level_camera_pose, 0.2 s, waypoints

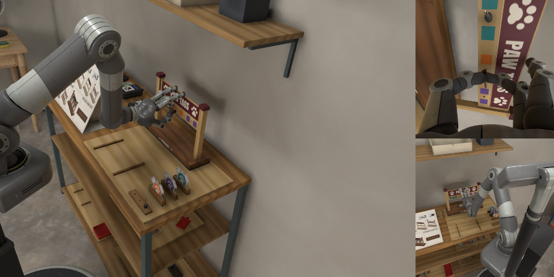R -78 744 1266, 80 19 58, 15 -98 11, 0, tips 0 -11 157, 30 95 176, 0 9 159, -30 94 176. Base. Camera 937, 6 57 82, 99 -10 0
R481686567580519558515402511000t500500500i500500500m500500500r500500500 B500500500

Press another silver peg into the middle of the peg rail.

R482686568580521557517402512000t500522483i500499500m500463466
